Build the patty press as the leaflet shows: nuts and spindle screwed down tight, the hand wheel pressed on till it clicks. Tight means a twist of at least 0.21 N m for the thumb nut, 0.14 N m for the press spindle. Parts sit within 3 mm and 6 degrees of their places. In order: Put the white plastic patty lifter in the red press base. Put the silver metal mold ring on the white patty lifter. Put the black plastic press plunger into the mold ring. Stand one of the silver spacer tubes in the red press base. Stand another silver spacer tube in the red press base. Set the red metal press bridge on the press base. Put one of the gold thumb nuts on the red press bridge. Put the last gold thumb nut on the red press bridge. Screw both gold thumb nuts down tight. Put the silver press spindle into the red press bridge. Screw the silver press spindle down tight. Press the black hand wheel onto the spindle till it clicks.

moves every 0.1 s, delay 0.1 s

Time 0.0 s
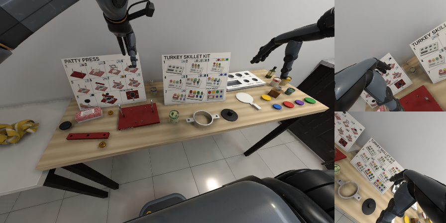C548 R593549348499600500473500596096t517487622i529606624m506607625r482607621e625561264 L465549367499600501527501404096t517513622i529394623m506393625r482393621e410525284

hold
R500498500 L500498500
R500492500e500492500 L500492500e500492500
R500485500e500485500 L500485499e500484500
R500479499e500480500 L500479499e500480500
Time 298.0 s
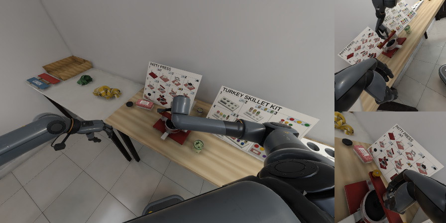C548 R511630359499600501503499600022t515527623i525566624m506565624r486543556e596589300 L420630320500600500419500442033t517478624i526428625m506428624r487460566e374558226

Rt505515496m500493497
Ri499493498
Rt504514496m500494497
Rm500494498
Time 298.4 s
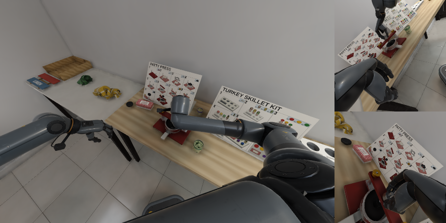C548 R511630359500600501504499600022t516527623i525566625m506565624r486543556e595589300 L419630320500600500419500442033t517478624i526428625m506428624r487460566e373558226

Rt504515496
Rt504516496i499492498m500493498
R499500500500500500500
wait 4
R498499500t502508498i500496499m500496499
R497499500t499500500i500499500m500499500
Rt500499500i500501500m500501500
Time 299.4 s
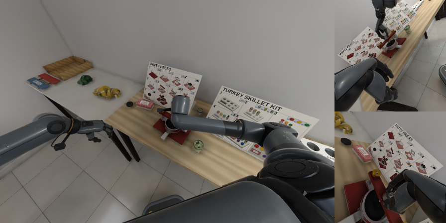C548 R511630359500600501504499600022t516527623i525566625m506565625r486543556e595589300 L419630320500600500419500442033t517478624i526428625m506428624r487460566e374558226

R498499500500497500500t500499500i500502500m500502500
R498499499500482500500t501499500i500503500m500502500
R499499499500466499500t501498500i500503500m500502500
R501500499500459499500t501496500i500503500m500503499
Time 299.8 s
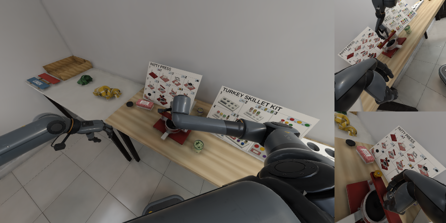C548 R511630359500600500485500599027t516525624i526569625m506568625r486543556e601585299 L420630320500600500419500442033t517478624i526428625m506428624r487460566e374558226

R502500499500458500500t500497500e522468495
R501500500500458501500t500499500m500503500r500500501
R501500501500458500500m500501500r500499505
R501500501500458500500
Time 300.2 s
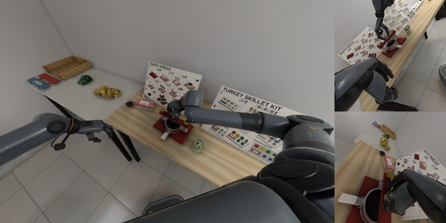C548 R511630359500600500430500571033t517522624i526571625m506571625r486543557e607571298 L419630320500600500419500442033t517478624i526428625m506428624r487460566e374558226

R501500501500459500500r500499505
R501499501500459500500r500499505
R502499501500458500500r500499505
R500499500500457501500r500499504
